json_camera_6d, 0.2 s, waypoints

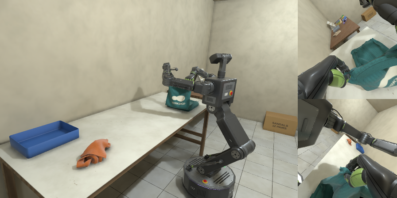R 415 -128 1874, -20 98 7, -57 -6 -82, 2, tips 15 45 121, 21 61 125, 3 61 124, -13 57 122, -27 58 109. L 236 -170 1985, -5 96 28, -48 22 -85, 0, tips 15 -46 121, 19 -61 126, 3 -59 125, -13 -54 121, -27 -56 109. Base. Camera 1438, 5 -96 -27
{"right": {"position": [0.415, -0.128, 1.874], "rotation": [0.797, 0.202, -0.569, -0.571, -0.057, -0.819], "gripper": 0.002, "thumb": [0.015, 0.045, 0.121], "index": [0.021, 0.061, 0.125], "middle": [0.003, 0.061, 0.124], "ring": [-0.013, 0.057, 0.122], "little": [-0.027, 0.058, 0.109]}, "left": {"position": [0.236, -0.170, 1.985], "rotation": [0.879, 0.171, -0.446, -0.475, 0.221, -0.852], "gripper": 0.000, "thumb": [0.015, -0.046, 0.121], "index": [0.019, -0.061, 0.126], "middle": [0.003, -0.059, 0.125], "ring": [-0.013, -0.054, 0.121], "little": [-0.027, -0.056, 0.109]}, "base": [0.000, 0.000, 0.000]}

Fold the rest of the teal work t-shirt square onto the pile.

{"right": {"position": [0.444, -0.121, 1.927], "rotation": [0.797, 0.202, -0.569, -0.573, -0.044, -0.818], "gripper": 0.000, "thumb": [0.019, 0.066, 0.110], "index": [0.020, 0.044, 0.118], "middle": [0.004, 0.054, 0.121], "ring": [-0.013, 0.057, 0.121], "little": [-0.027, 0.060, 0.110]}, "left": {"position": [0.265, -0.163, 2.039], "rotation": [0.878, 0.172, -0.446, -0.476, 0.220, -0.852], "gripper": 0.000, "thumb": [0.019, -0.068, 0.110], "index": [0.020, -0.041, 0.118], "middle": [0.005, -0.051, 0.122], "ring": [-0.013, -0.055, 0.122], "little": [-0.027, -0.057, 0.109]}, "base": [0.000, 0.000, 0.000]}
